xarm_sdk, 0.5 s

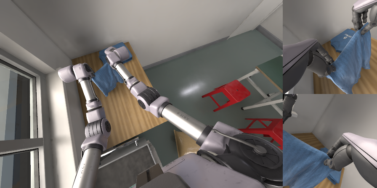R 781 -33 347, 28 10 -96, 89 34 30, 5, tips 16 30 124, 21 50 125, 5 50 127, -11 49 122, -28 49 109. L 718 128 343, 3 -20 -98, -100 7 -5, 4, tips 16 -30 124, 21 -49 125, 5 -49 127, -11 -49 123, -28 -49 109. Base. Camera 210 -24 936, 33 -16 -93, -43 -90 0
right.set_servo_cartesian([781.2, -32.8, 347.0, 162.8, 0.2, 110.7])
right.set_gripper_position(43)
right.move_thumb(16.0, 30.0, 124.5)
right.move_index(20.6, 49.7, 125.4)
right.move_middle(5.0, 50.0, 127.2)
right.move_ring(-10.9, 48.7, 122.4)
right.move_little(-28.4, 48.5, 109.4)
left.set_servo_cartesian([717.6, 127.6, 342.9, -177.3, -11.2, -94.4])
left.set_gripper_position(37)
left.move_thumb(15.6, -29.6, 124.3)
left.move_index(20.5, -48.8, 125.1)
left.move_middle(5.0, -48.9, 126.5)
left.move_ring(-10.9, -49.1, 122.6)
left.move_little(-28.4, -48.7, 109.3)
base.move(0.0, 0.0, 0.0)

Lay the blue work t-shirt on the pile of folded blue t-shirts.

right.set_servo_cartesian([806.6, -26.9, 348.5, 160.5, 2.8, 110.2])
right.set_gripper_position(0)
right.move_thumb(19.9, 69.9, 105.6)
right.move_index(18.5, 26.7, 114.1)
right.move_middle(5.0, 36.6, 119.2)
right.move_ring(-11.2, 46.4, 122.0)
right.move_little(-28.8, 49.1, 109.4)
left.set_servo_cartesian([737.8, 132.9, 346.2, -175.4, -10.1, -90.3])
left.set_gripper_position(3)
left.move_thumb(20.3, -68.9, 106.1)
left.move_index(18.6, -27.3, 114.3)
left.move_middle(5.0, -36.4, 119.1)
left.move_ring(-10.8, -47.1, 121.7)
left.move_little(-28.2, -48.7, 109.3)
base.move(0.0, -0.1, 0.0)
